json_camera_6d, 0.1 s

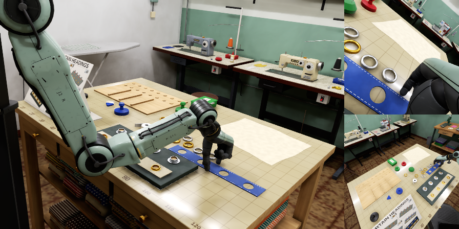R 149 176 1132, -7 93 37, 69 -22 68, 28, tips 19 23 149, 19 89 150, 8 52 90, -13 49 80. Base. Camera 595, 7 -92 -37
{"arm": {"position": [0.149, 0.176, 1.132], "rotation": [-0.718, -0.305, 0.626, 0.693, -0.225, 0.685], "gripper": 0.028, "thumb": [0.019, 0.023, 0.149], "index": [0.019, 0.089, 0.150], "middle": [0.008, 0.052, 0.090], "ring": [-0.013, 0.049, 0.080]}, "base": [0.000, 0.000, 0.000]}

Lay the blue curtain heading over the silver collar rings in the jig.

{"arm": {"position": [0.148, 0.179, 1.133], "rotation": [-0.718, -0.306, 0.626, 0.693, -0.222, 0.686], "gripper": 0.010, "thumb": [0.019, 0.030, 0.149], "index": [0.019, 0.083, 0.150], "middle": [0.008, 0.052, 0.089], "ring": [-0.013, 0.049, 0.079]}, "base": [0.000, 0.000, 0.000]}
